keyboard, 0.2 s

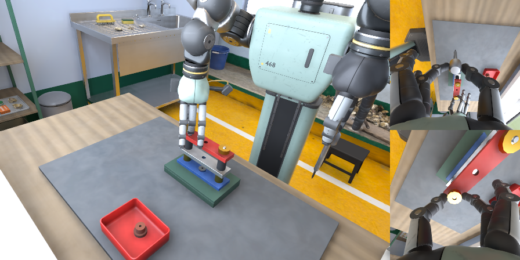R 18 367 590, 0 100 1, 5 1 -100, 27, tips 0 -24 146, 23 77 145, 0 21 147, -23 84 143. L 276 237 393, -1 100 0, -69 -1 -73, 20, tips 0 21 145, 23 -78 145, 0 -17 146, -23 -78 145. Base. Camera 532, 5 54 84, 100 -8 0

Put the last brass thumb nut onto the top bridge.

R> q25 z4 thumb 0 -3 0 index 0 5 -2 middle 0 4 0 ring 0 6 -3 L> x15
